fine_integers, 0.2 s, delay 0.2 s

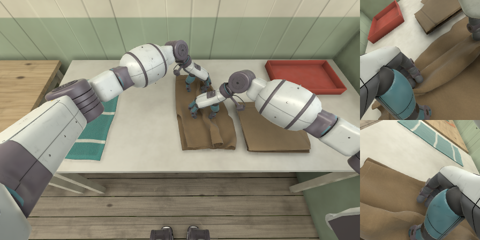R 579 -112 35, 0 3 -100, 10 99 3, 55, tips 21 21 154, 30 95 154, 6 96 154. L 750 -90 32, 0 4 -100, -4 100 4, 54, tips 21 -21 153, 30 -95 155, 6 -96 155. Base. Head 0 58. Camera 130 0 707, 53 0 -85, 0 -100 0
57893,-11245,3491,1644,31336,415,5460,2146,2059,15357,3011,9544,15446,581,9575,15436,74970,-8967,3223,663,-31393,-695,5380,2137,-2110,15307,2994,-9500,15463,575,-9559,15468,0,0,0,-12,10113

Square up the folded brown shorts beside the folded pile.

57954,-11348,2513,1642,31338,553,5470,2205,2064,15392,3006,9510,15443,585,9544,15431,74973,-8963,2229,661,-31397,-704,5379,2131,-2123,15308,2995,-9483,15463,579,-9600,15464,-16,-2,0,-12,10092
